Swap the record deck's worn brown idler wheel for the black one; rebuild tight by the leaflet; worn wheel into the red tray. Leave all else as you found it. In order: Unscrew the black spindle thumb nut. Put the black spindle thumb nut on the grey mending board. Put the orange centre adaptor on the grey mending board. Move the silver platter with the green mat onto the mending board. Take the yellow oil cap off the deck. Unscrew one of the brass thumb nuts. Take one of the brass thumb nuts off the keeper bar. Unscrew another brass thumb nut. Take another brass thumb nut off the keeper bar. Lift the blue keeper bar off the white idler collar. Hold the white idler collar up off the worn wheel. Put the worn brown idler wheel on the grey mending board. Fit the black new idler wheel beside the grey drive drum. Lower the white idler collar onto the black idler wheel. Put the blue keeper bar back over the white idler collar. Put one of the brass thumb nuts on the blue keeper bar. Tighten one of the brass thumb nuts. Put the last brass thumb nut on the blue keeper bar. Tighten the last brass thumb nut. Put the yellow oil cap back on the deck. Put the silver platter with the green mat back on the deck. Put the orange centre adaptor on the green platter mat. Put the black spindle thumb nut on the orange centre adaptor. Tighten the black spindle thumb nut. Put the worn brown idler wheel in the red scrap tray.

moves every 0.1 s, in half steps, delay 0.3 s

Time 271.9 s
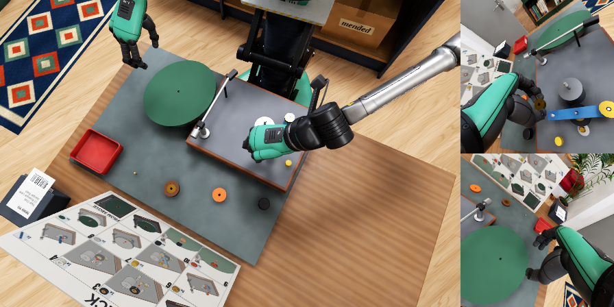C572 R441635360500600500452500412049t515515625i524579626m507579625r490540566l479539559e410606454 L513657305500600499599500483018t515472624i523440625m507439625r490458556l478458551e609588339

Li499505498
Li499506498
L500502502
L502508502
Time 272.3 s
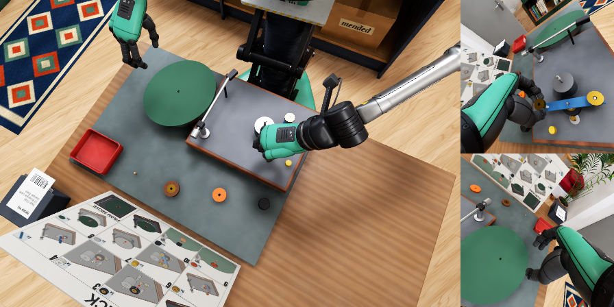C572 R441634360500600500452500412049t515515625i524579626m507579625r490540566l479539559e410606454 L517657305500600499599500483018t515472624i523440625m506439625r490457556l478458551e611589340

L502514502
L502514500498498502500
L500512500
L500510500500500500500
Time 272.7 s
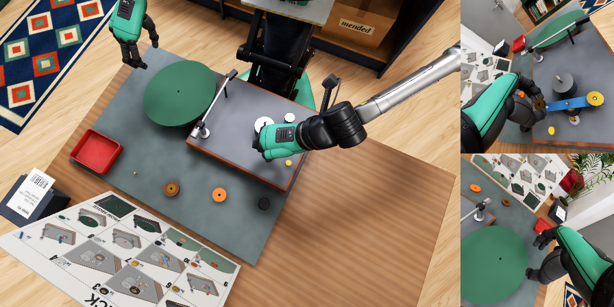C572 R441635360500600500452500412049t515515625i524579626m507579625r490540566l479539559e410606454 L517659306500600499599500483018t515472624i523440625m506439625r490457556l478458551e611589340

L500508500
L500508500
L500508500
L500508502t500487496
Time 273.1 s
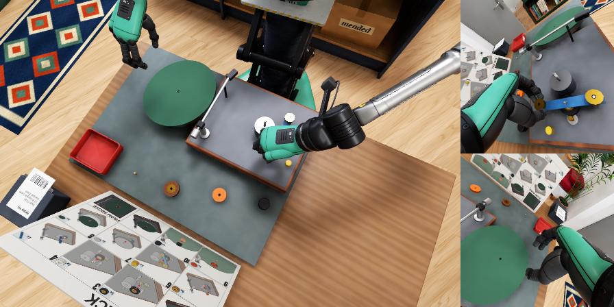C572 R441635360500600500452500412049t515515625i524579626m507579625r490540566l479539559e410606454 L517661306500600499599500483018t515472624i523440625m506439625r490457556l478458551e611590339

L500506500
hold
hold
hold
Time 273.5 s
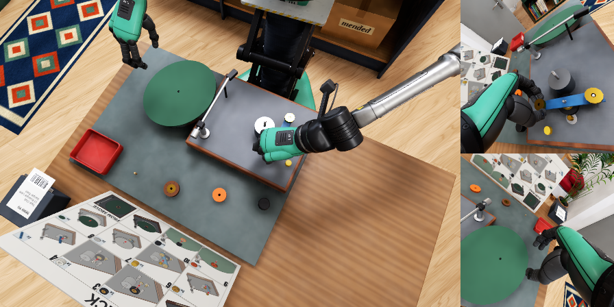C572 R441635360500600500452500412049t515515625i524579626m507579625r490540566l479539559e410606453 L517663306500600499599500483018t515472624i523440625m506439625r490457556l478458551e611591339

L502502500500542498500
L502502500500586496500
L502504500502608498500
L500502500502610498500
L502502500500610498500
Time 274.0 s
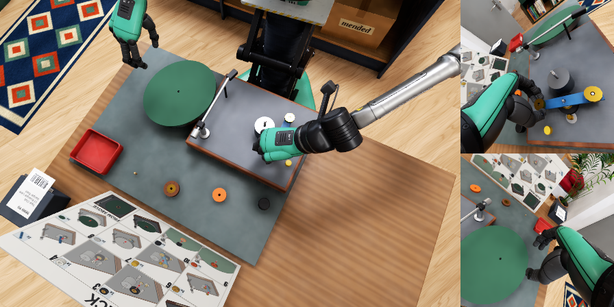C572 R441634361500600500452500412049t515515625i524579626m507579625r490540566l479539559e410606454 L517663306500600499594499465018t515472624i523440625m506439625r490457556l478458551e606594336

L502502500498608498500
L500502500500608498500
L500504500500610498500e394508505
L500504500498610498500
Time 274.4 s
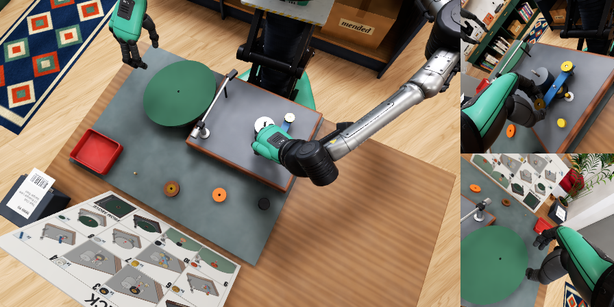C572 R441635360500600500452500412049t515515625i524579626m507579625r490540566l479539559e410606453 L517663306500600500542500409017t515472624i523440625m506439625r490457556l478458551e586600332

L500502500498610498500
L498502500498610496500
L498502500498610496500t498487497
L496502500498612498500
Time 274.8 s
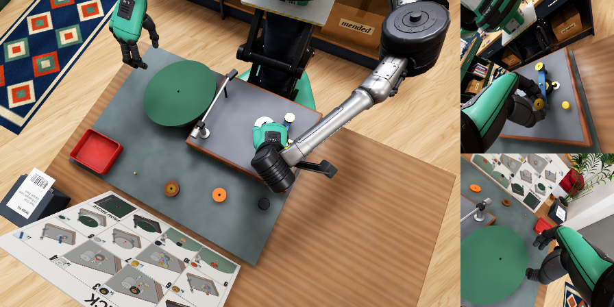C572 R441635360500600500452500412049t515515625i524579626m507579625r490540566l479539559e410606453 L517663305499600500467499406017t515472624i523440625m506439625r490457556l478458551e568601333

L496500500498612500500e500464506
L496500502498610500500
L496500502498610498500
L496500502498610498500
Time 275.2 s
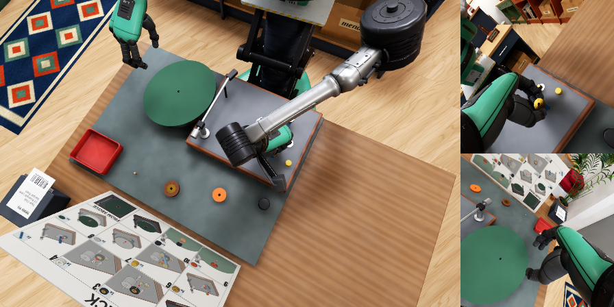C572 R441635360500600500452500412049t515515625i524579626m507579625r490540566l479539559e410606453 L518663305500600500410500456017t516471624i524439625m506439625r490457556l478458551e565596335

L494500502498612500500e550456504
L494500502498612500500
L496500504498610500500
L496500504498610500500
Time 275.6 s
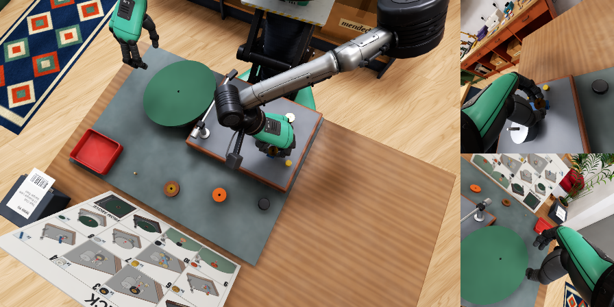C572 R441635360500600500452500412049t515515625i524579626m507579625r490540566l479539559e410606453 L518663305500600500402500522017t515471624i524439625m506438625r490457556l478458551e569590335

L496500504498610502500
L496498504498610502500e596490511
L498498504498612500500
L498498504498612500500
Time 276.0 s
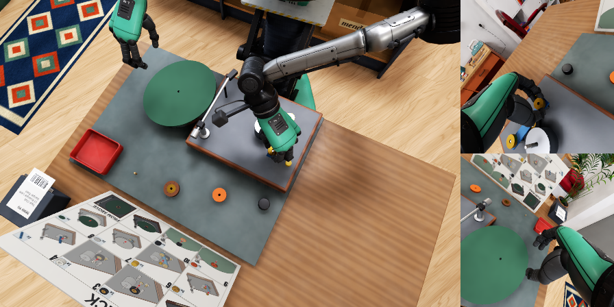C572 R441635360500600500452500412049t515515625i524579626m507579625r490540566l479539559e410606453 L517663305501600500455500589017t514470624i524439625m506437625r490457556l478458551e588583336

L498500504498604502500e599538515
L500498502498566502500
L500498502500526502500
hold
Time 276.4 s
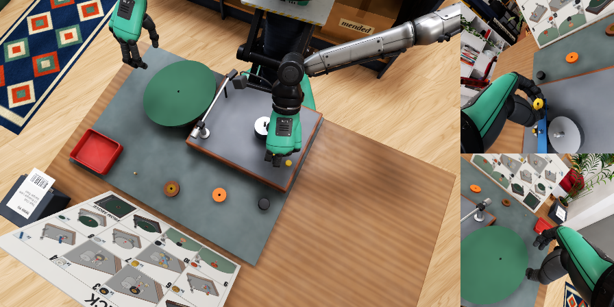C572 R441634360500600500452500412049t515515625i524579626m507579625r490540566l479539559e410606454 L517663305501600500521499598017t513470624i524439625m506437625r490457556l478458551e603584339

L498498502500500502500
hold
hold
L500498502500498500500t501491498i499505499m500507498
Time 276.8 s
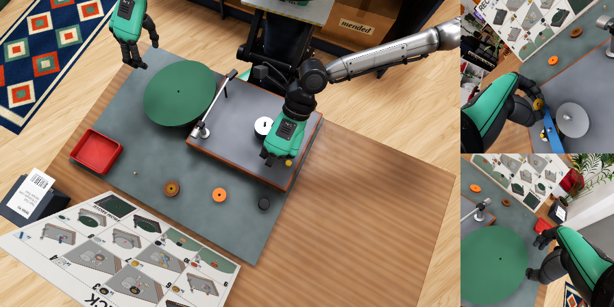C572 R441635360500600500452500412049t515515625i524579626m507579625r490540566l479539559e410606454 L517663305500600500549500587017t513471624i524440625m506437625r490457556l478458551e610588340

L500498502500496500500t500497499i500502499m500502499
L500496500500486500500t500501500i500499500m500499500
L500494502500474500500t500501500
L500492502502452500500t500502500i500498500m500498500
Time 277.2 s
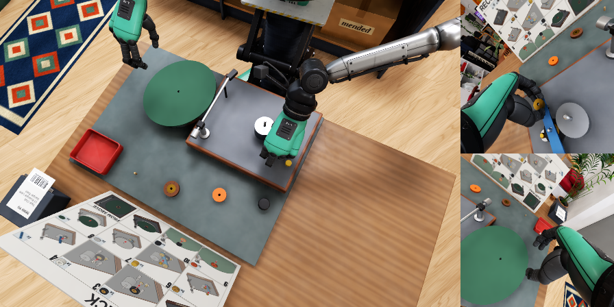C572 R441635360500600500452500412049t515515625i524579626m507579625r490540566l479539559e410606454 L517663305500600500548500588018t513471624i524440625m506437626r490457556l478458551e610588340

L500492502502432500500t500502500i500498500
L500496500502412500500t500506500i500493500m500495499r500501501l500501501
L500498500500398500500t501504500i499492500m500495499r500500503
L500500500502392500500t502503500r500501504l501502505
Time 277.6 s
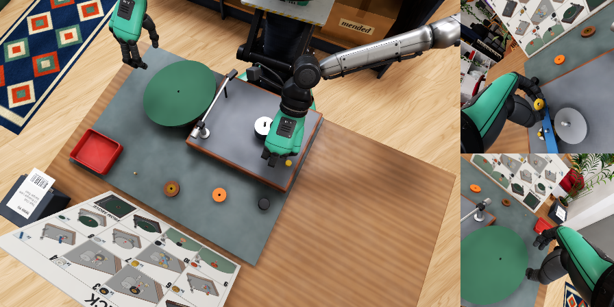C572 R441634360500600500452500412049t515515625i524579626m507579625r490540566l479539559e410606454 L517662306500600501525499597022t513473624i524437625m506434626r490457556l478458551e604586338

L500500500502390498500i500498500m501499500r500503505l500501503
L500500500502390498500r500502506l501501505e410514495
L500500502502392498500l500501504
L500502502502392500500r500499503l501501504e426524500
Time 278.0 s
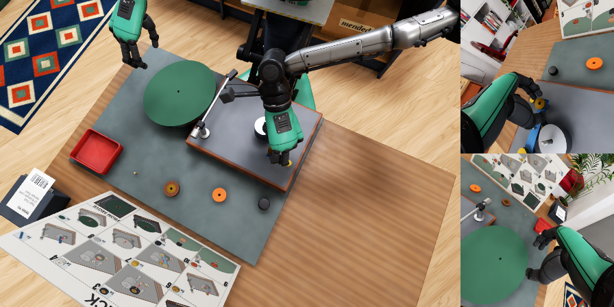C572 R441635360500600500452500412049t515515625i524579626m507579625r490540566l479539559e410606453 L517661305499600500455499589033t514477624i523429625m506429625r490458559l478460554e585586335

L500500500502392500500r500500502e432514506
L502500500502392500500
L502502500502392500500
L502502498502392500500
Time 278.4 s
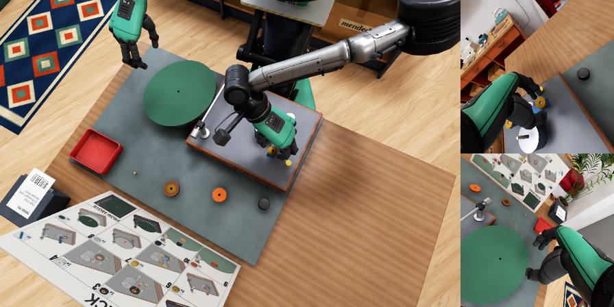C572 R441634360500600500452500412049t515515625i524579626m507579625r490540566l479539559e410606453 L517662306500600500405500532033t515477624i524429625m507429625r490459565l479461559e570590335

L502502498502392500500e482530499
L502500500500392502500
L502498500500392502500
L502500500502392502500
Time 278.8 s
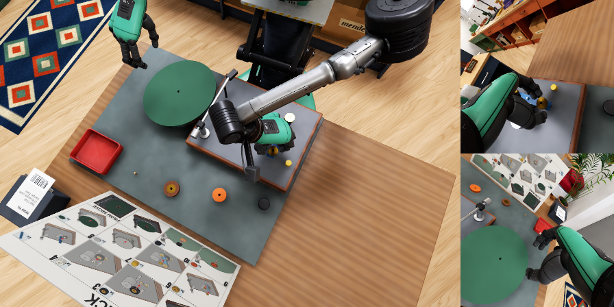C572 R441635360500600500452500412049t515515625i524579626m507579625r490540566l479539559e410606453 L517662306500600500410500456033t515477624i524429625m507429625r490460566l479461559e564597335

L502500498502392502500
L502500498500392502500
L502500498500392502500
L502498500500390502500
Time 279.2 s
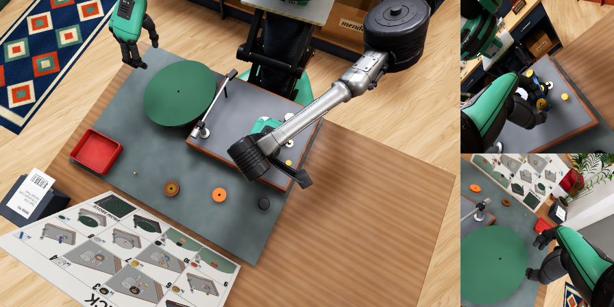C572 R441635360500600500452500412049t515515625i524579626m507579625r490540566l479539559e410606454 L517662306500600500466500406033t515477624i524429625m507429625r490460566l479461559e570600333

L502498500500390502500
L502498500500392502500
L500500500500392504500
L500502500500392504500
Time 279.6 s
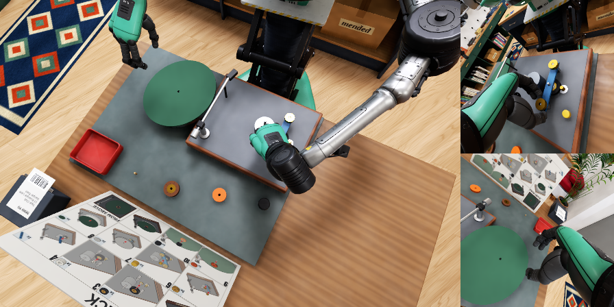C572 R441635360500600500452500412049t515515625i524579626m507579625r490540566l479539559e410606454 L517662305501600500542499409033t515477624i524429625m507429625r490460566l479461559e590599332

Re500500498 L500502502498398504500e577464532
L498500502498436504500
L498498504498476504500
hold
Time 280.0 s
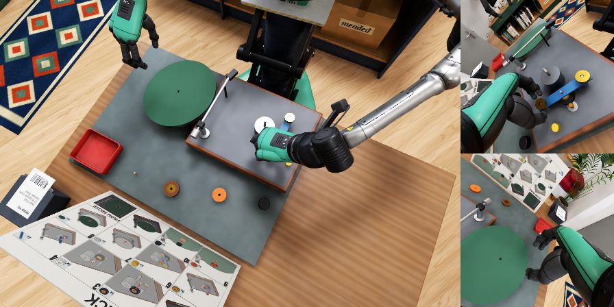C572 R441635360500600500452500412049t515515625i524579626m507579625r490540566l479539559e410606454 L517663305502600501594499465033t515477624i524429625m507429625r490460566l479461559e609594337

hold
Lt500498500i500502500m500502500
L500498500500500500500t500496500i500504500m500504500
Lm500505500
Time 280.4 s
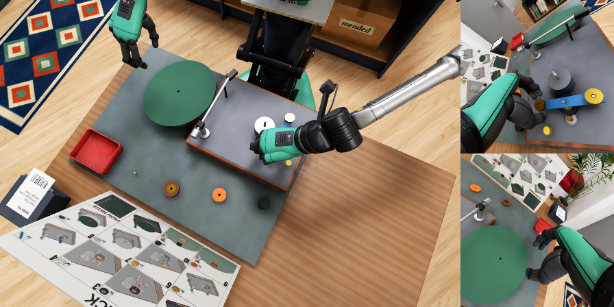C572 R441635360500600500452500412049t515515625i524579626m507579625r490540566l479539559e410606454 L517663306500600500599500484033t515477624i524430625m507429625r490460566l479461559e611593339

Lt500496500i500504500m500505500
Lt500497500i500504500m500505500
Lt500501500i500504500m500505500
Li500504500m500505500
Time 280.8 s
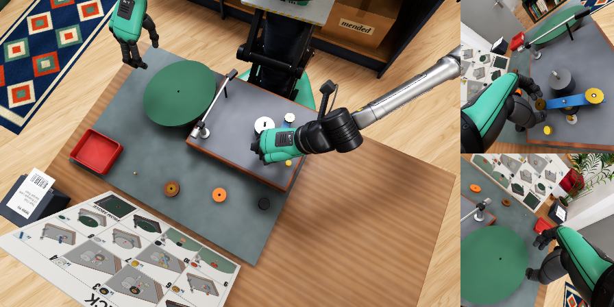C572 R441635360500600500452500412049t515515625i524579626m507579625r490540566l479539559e410606454 L517663306500600501599500484026t515474624i524433625m507434625r490460566l479461559e611593339

Li500504500m500505500
Li500504500m500499500
Lt501498500i500501500m500501499
Lt501493499i499502499m499503498r500500499l500499499
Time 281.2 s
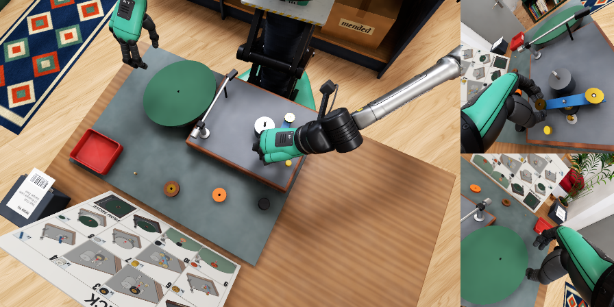C572 R441635360500600500452500412049t515515625i524579626m507579625r490540566l479539559e410606454 L517663305500600500599500484022t515475624i524438625m507439626r490460566l479461559e611593339

Lt501491498m499505498r500500497l501500497
L502500500500506500500t501491498i499504498l501500497
L502500500498542498500t501491498i499505498m500505498r500500497l501500497
L502502500498582498500r500500497l500500497
L502502500498606500500t500492498i499507498
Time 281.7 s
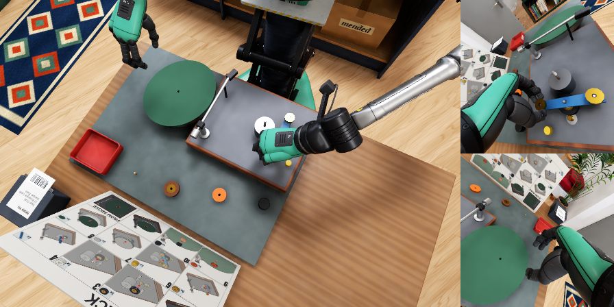C572 R441635360500600500452500412049t515515625i524579626m507579625r490540566l479539559e410606454 L517663305500600500599500483019t515473624i523438625m506440625r490460564l479461558e611593338

L502502500500610500500t499491498m500506498r500500497l500500498
L502502500500610498500t499489498i499508498m500507498l500499498
L502502500498610498500t499489497r500499497
L502502500498610498500l500499498
